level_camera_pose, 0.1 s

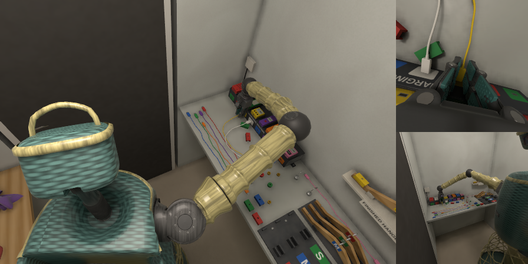R 340 1138 979, 0 100 0, -45 0 89, 16. Base. Camera 1180, 5 81 58, 100 -6 0
R585785495500600500455500589016 B500500500

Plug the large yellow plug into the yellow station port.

R585785495500600500455500589033
